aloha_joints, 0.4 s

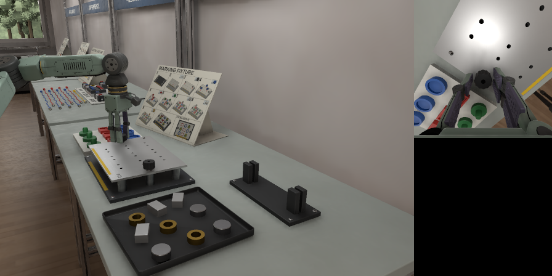R joints -67 109 80 110 69 93 17, 667 67 940, 0 0 -100, -89 -47 0, 41. Torso joints 614. Base. Camera 179 -1015 1305, 59 74 -31, 78 -63 0
[-1.168, 1.900, 1.391, 1.915, 1.197, 1.621, 0.301, 0.35, 0.614, 0.000, 0.000, 0.000]

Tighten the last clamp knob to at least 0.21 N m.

[-1.169, 1.902, 1.394, 1.914, 1.197, 1.617, 0.267, 0.16, 0.614, 0.000, 0.000, 0.000]
